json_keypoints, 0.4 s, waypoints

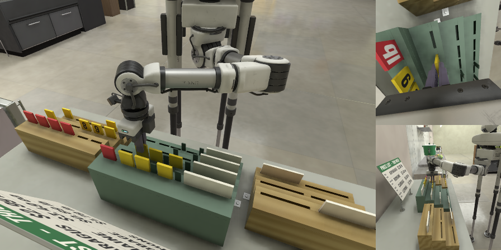R 657 -191 156, 0 -1 -100, -95 31 0, 5. Base. Camera 1110 -39 623, -77 -3 -64, -5 100 1
{"arm": {"points": [656.8, -190.2, 276.2, 668.7, -194.9, 156.2, 645.1, -187.2, 156.1]}, "base": [0.0, 0.0, 0.000]}

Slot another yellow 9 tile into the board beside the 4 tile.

{"arm": {"points": [656.4, -190.2, 267.0, 666.1, -194.3, 147.0, 647.0, -188.1, 146.9]}, "base": [-0.1, 0.2, 0.000]}
